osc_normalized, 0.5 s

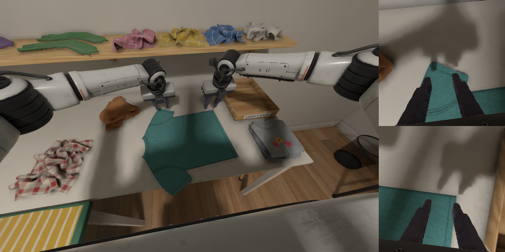R 614 -194 851, 30 3 -95, 9 -100 0, 41. L 648 53 849, 41 4 -91, 9 -100 -1, 41. Base. Head -9 51. Camera 145 -12 1285, 62 -10 -78, -15 -99 0

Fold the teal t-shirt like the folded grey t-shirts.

[0.115, -0.011, -0.180, -0.005, -0.050, 0.018, 0.44, 0.121, -0.015, -0.155, -0.005, -0.075, 0.021, 0.44, 0.000, 0.000, 0.000, 0.000, 0.000]
